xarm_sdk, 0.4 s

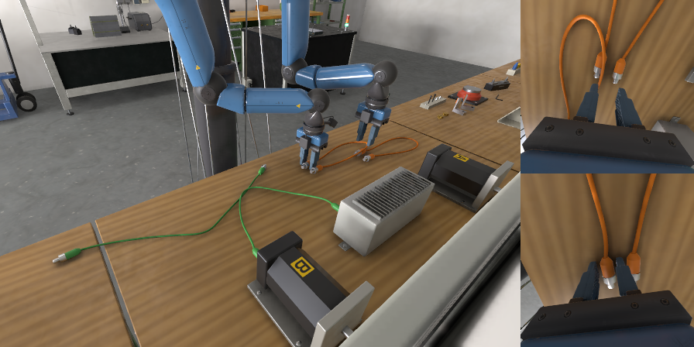R 326 110 14, 0 0 -100, 99 15 0, 31. L 405 297 84, 0 0 -100, 100 6 0, 32. Base. Camera 866 -513 546, -64 49 -59, 59 80 2
right.set_servo_cartesian([325.9, 110.2, 13.7, 179.8, -0.2, 98.5])
right.set_gripper_position(280)
left.set_servo_cartesian([404.6, 297.5, 84.4, -179.8, 0.3, 93.4])
left.set_gripper_position(285)
base.move(0.0, 0.0, 0.0)

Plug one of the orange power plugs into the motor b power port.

right.set_servo_cartesian([325.9, 110.4, 13.9, 179.8, -0.2, 98.5])
right.set_gripper_position(0)
left.set_servo_cartesian([404.6, 297.5, 84.5, -179.9, 0.3, 93.4])
